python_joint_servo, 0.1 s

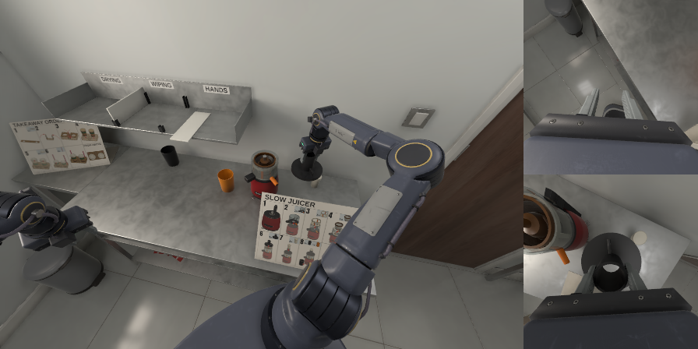R joints 66 39 60 74 126 -72 6, 494 -519 1055, 17 -4 -98, -22 -98 0, 51. L joints 44 25 55 100 125 -59 41, 508 290 1092, 31 6 -95, 20 -98 0, 42. Torso joints 588. Base. Head -29 46. Camera 44 -39 1603, 61 -33 -72, -48 -88 0
right.servo_j([1.153, 0.680, 1.053, 1.296, 2.194, -1.257, 0.106])
right.gripper.move(0.051)
left.servo_j([0.771, 0.440, 0.961, 1.748, 2.185, -1.026, 0.712])
left.gripper.move(0.042)
torso.move(0.588)
base.move(0.000, 0.000, 0.000)
head.move(-0.499, 0.801)

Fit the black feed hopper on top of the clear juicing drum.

right.servo_j([1.045, 0.700, 1.075, 1.160, 2.196, -1.372, -0.036])
right.gripper.move(0.041)
